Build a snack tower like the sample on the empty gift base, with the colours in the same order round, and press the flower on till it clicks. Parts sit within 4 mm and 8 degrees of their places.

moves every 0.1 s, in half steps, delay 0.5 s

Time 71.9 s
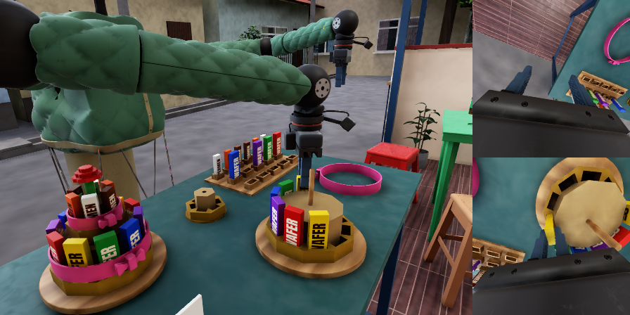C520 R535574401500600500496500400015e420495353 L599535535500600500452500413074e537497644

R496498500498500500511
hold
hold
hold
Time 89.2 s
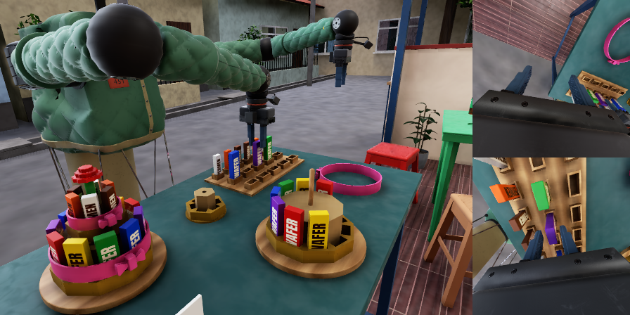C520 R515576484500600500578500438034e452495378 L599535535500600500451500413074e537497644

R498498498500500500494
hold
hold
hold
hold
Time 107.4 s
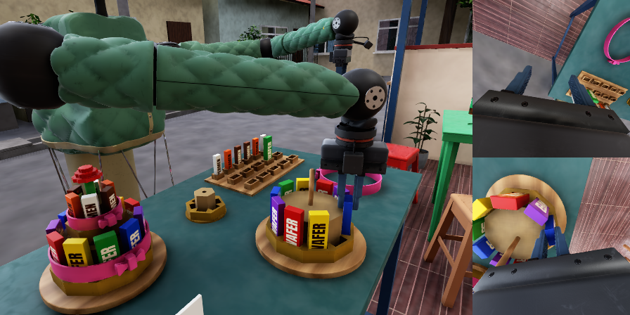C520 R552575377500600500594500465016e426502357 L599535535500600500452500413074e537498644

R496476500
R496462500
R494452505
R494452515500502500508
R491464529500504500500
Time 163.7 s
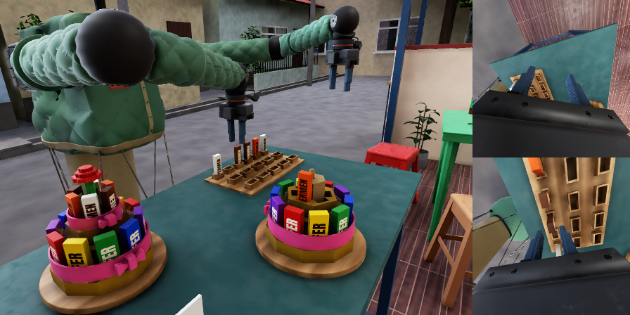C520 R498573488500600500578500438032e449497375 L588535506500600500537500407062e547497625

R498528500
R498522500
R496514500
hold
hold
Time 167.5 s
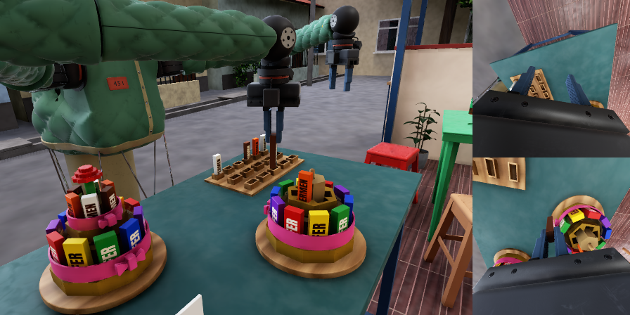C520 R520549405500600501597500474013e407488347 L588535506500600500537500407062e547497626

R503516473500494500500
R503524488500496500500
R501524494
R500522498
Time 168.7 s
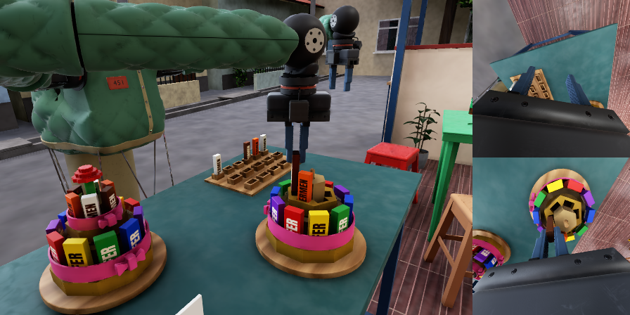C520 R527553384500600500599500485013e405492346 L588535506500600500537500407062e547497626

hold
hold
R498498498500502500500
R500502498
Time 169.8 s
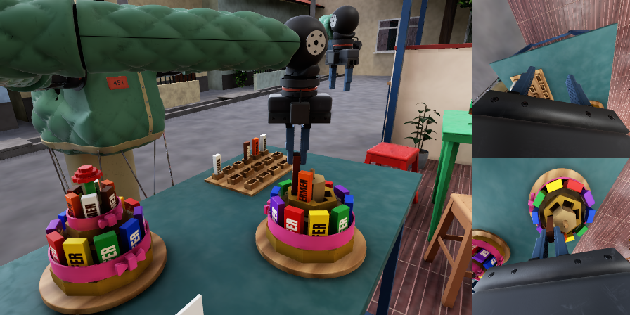C520 R527554384499600500599501485013e406492346 L588535506500600500537500407062e547497626

R496508498
R496508498
R496508500
R498508500
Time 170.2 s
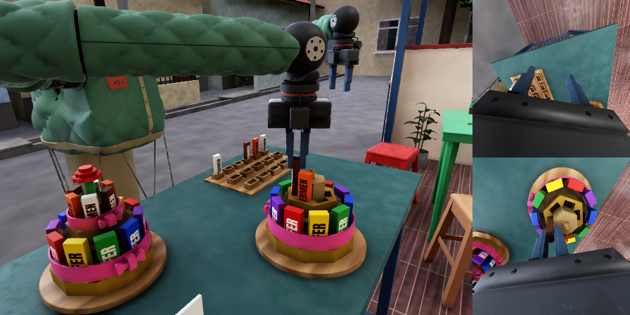C520 R527556384500600500599501485013e406494346 L588535506500600500537500407062e547497626

R498506500
R498504500
hold
hold
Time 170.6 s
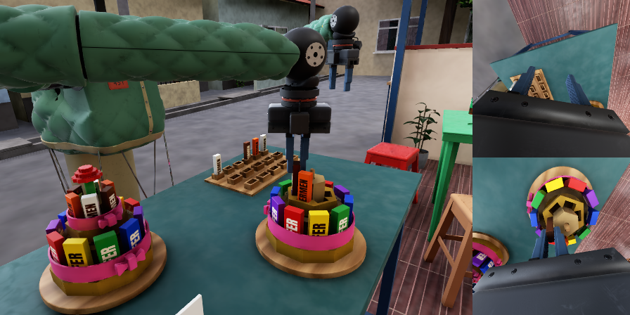C520 R527558384500600500599500485013e406495346 L588535506500600500537500407062e547497626

R496498498500500498510
hold
hold
hold
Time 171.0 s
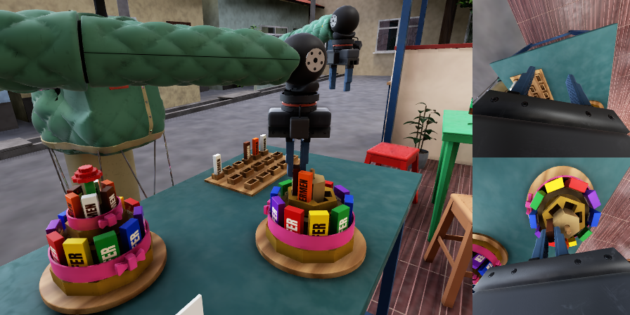C520 R527560384499600500599501485013e406495346 L588535506500600500537500407062e547497626

R498494500
R498482500e513492507
R496468502
R494458505500502500500
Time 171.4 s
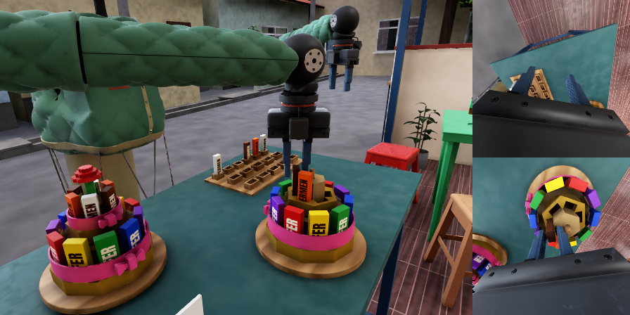C520 R527560384500600500599500485023e406496346 L588535506500600500537500407062e547497626

R493454507500506500509
R488464515500508500500
R481480528500508500500
R473496543500508500500
R464506558500508500500
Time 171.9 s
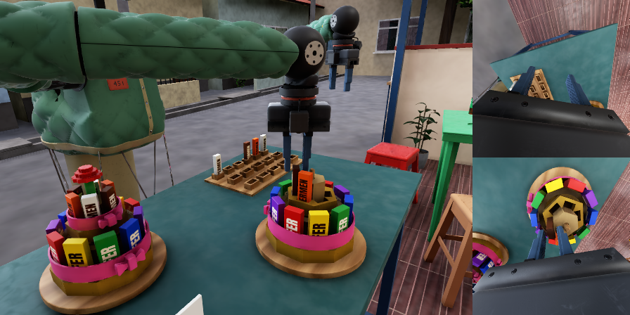C520 R527555384500600500599500485023e405492346 L588535506500600500537500407062e547497626

R456512573500510500500
R451514584500514500500e506506501
R449516586502514500500e513504505
R448518588502514500500
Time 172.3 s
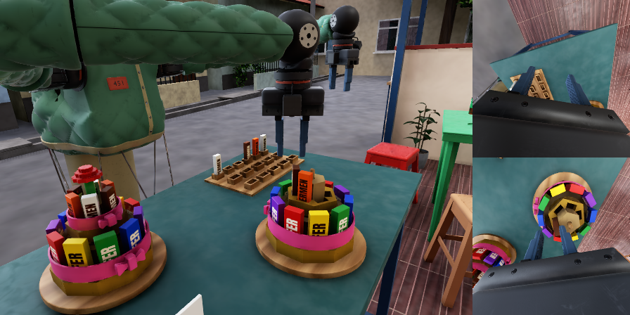C520 R524551390500600500598500479032e404490346 L588535506500600500537500407062e547497626

R448518588500514500500
R446518593500514502500
R448516590502514502500
R449516586502514500500e527510511
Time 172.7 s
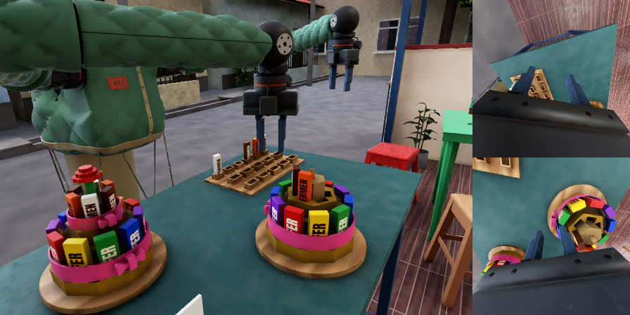C520 R514554407500600500595499470032e403490346 L588535506500600500537500407062e547497626

R446518591500514500500e532508512
R446516591500514500500e538506518
R448518588500514500500e540512518
R449514586502514500500e545512523
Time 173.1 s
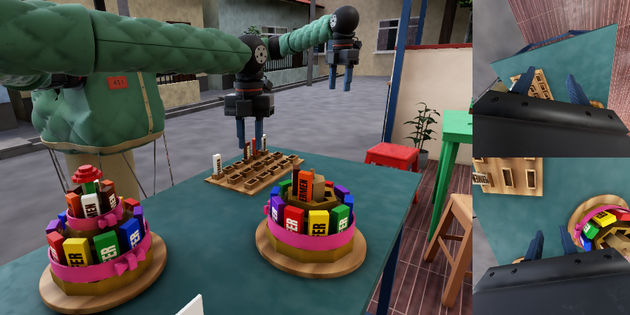C520 R504558426500600500592500460032e406491347 L588535507500600500537500407062e547497625

R451516584502512500500e547512525
R456514571500512500500
R463514561500510500500
R470516552500508500500
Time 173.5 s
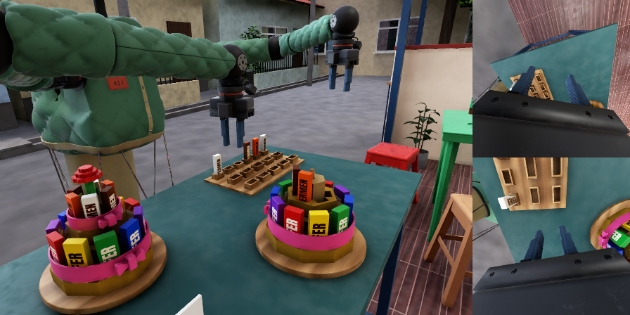C520 R493562446500600499587499451032e413491350 L588535507500600500537500407062e547497625

R478522535502508500500
R484528520502506500500
R491526507500504502500
R496518502
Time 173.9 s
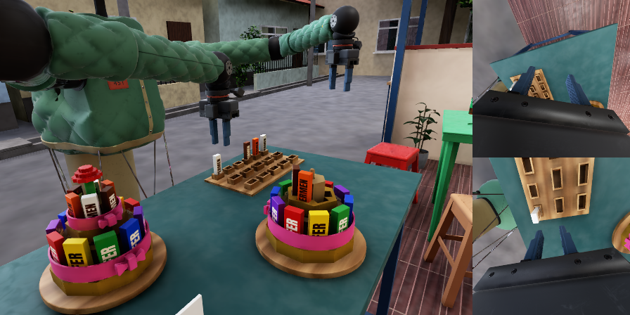C520 R484566462501600499582499443032e422493354 L588535506500600500537500407062e547497625

R498508500500502500500
hold
hold
hold
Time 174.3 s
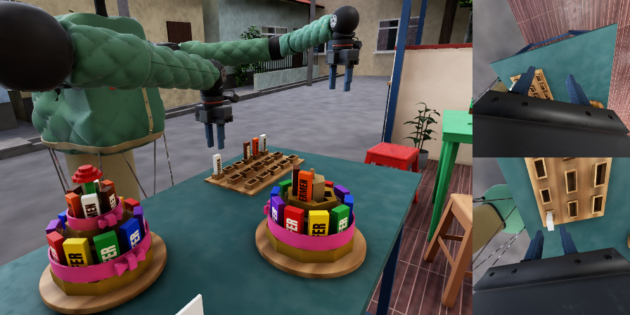C520 R481572467500600500579500439032e425497356 L588535506500600500537500407062e547497625

R498508502
R500520502502500498500
R498528502
R498530500e507520505
R498522500
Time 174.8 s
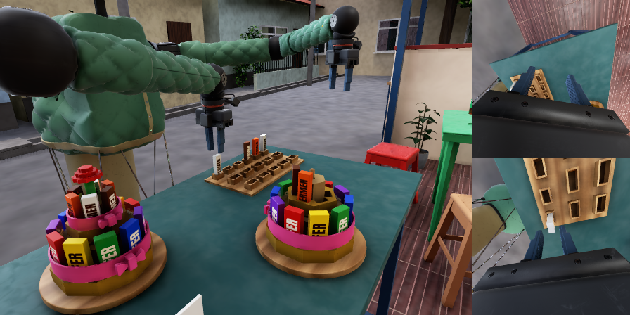C520 R481573467500600500579500439032e426498356 L588535507500600500537500407062e547497625

R498514500
hold
hold
R496498500500500500477
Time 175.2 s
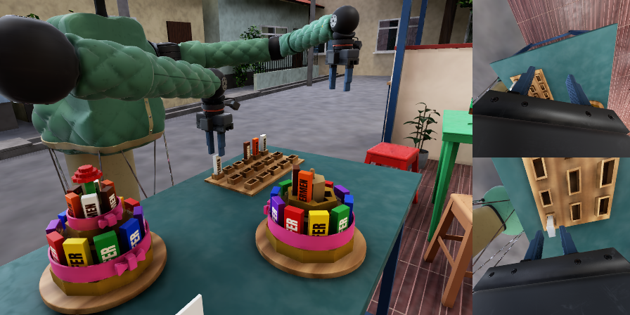C520 R481578468501600500579500439032e426501357 L588535506500600500537500407062e547497625

hold
hold
hold
hold
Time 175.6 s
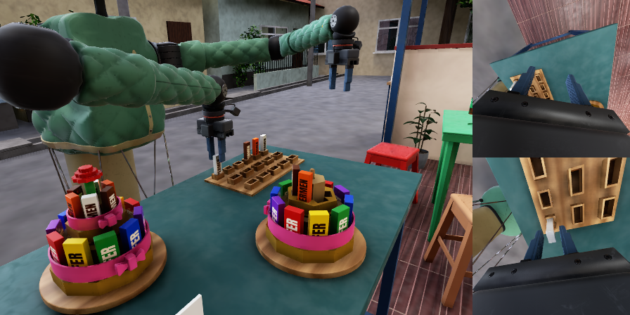C520 R481581468501600500579500439032e426502357 L588535506500600500537500407062e547497625

hold
R498482498500500500495
R498466498500502500500
R500450496500504500500
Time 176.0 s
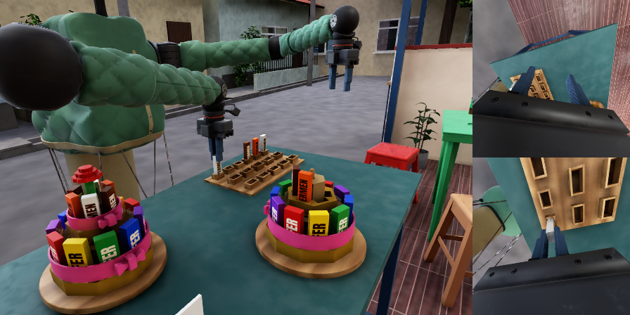C520 R481581468500600500579500439013e427502357 L588535506500600500537500407062e547497625

R503446492500506500500
R513452476500508500500
R524460461500510500500
R536468442500512500500e470484483
R544470429500512500500e468484484
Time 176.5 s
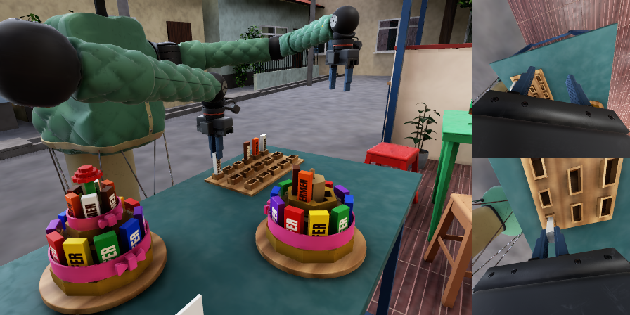C520 R481577467500600500578500438013e426499356 L588535506500600500537500407062e547497625

R551468418500514500500
R555468413500516498500
R558466411498516498500
R555468413498516500500
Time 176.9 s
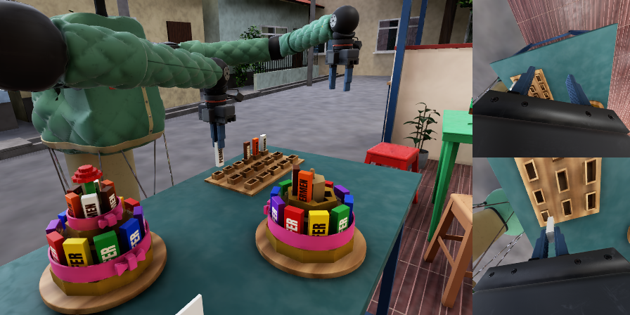C520 R485568461500600500574500433013e421494354 L588535506500600500537500407062e547497625

R555468413500516500500e487490495
R556468411500516498500
R557468413500516498500
R555468413500516500500
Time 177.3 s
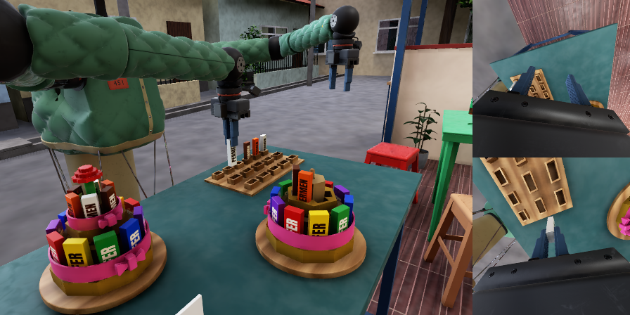C520 R497562444500600501566500425013e413491350 L588535506500600500537500407062e547497625

R554466411498516500500
R555466415498516498500e513494507
R551468420498514498500e515490508
R544474429500512498500
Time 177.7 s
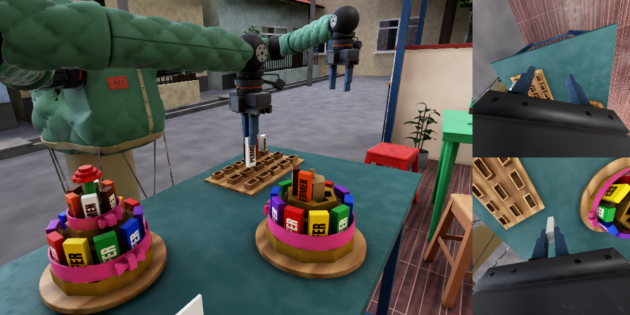C520 R510555425500600501557500418013e409489348 L588535506500600500537500407062e547497625

R537478439500512500500
R529484452500510500500
R522498463498508498500
R513514474498508498500
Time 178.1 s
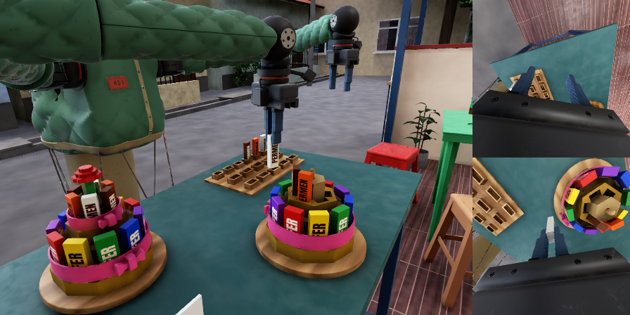C520 R522549406500600500547500412013e409486349 L588535506500600500537500407062e547497626

R506524485500506500500
R501528494500504500500
R500524496
R500516496
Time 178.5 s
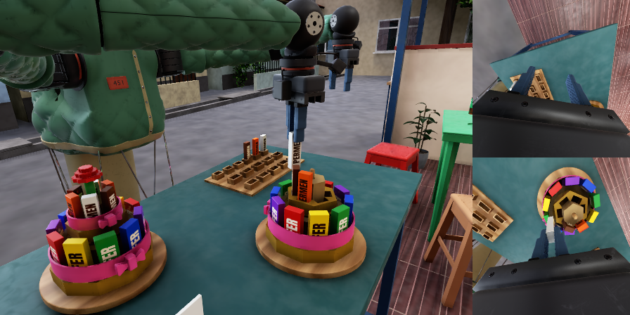C520 R530545394500600501540501408013e411486349 L588535506500600500537500407062e547497626

R498506498
hold
hold
hold
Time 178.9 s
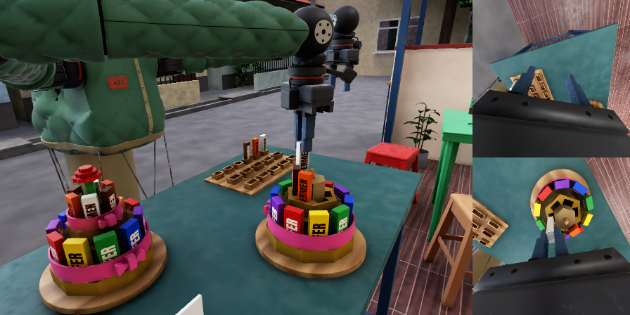C520 R532551391500600500536500407013e412489349 L588535506500600500537500407062e547497626

R498498498
hold
hold
hold
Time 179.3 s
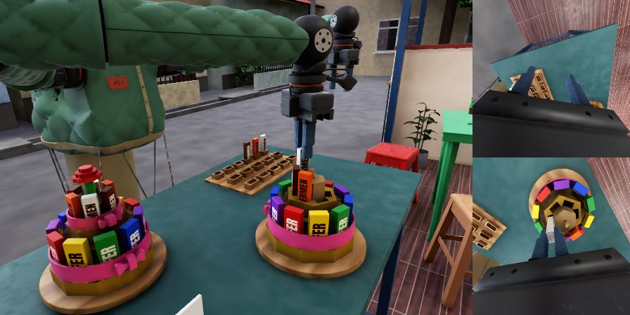C520 R532552391500600500536500407013e412490349 L588535506500600500537500407062e547497626

R496498500
R496502498
R498506498
R498508498
R498508500
R496508500
R496508500
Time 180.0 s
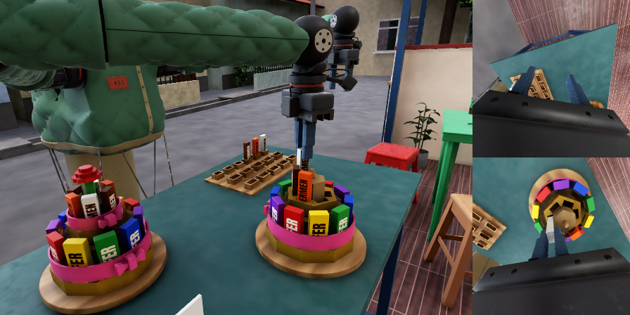C520 R532553391500600500536500407013e412490349 L588535506500600500537500407062e547497626

R496508500
R498508500
R498508498
R498508498
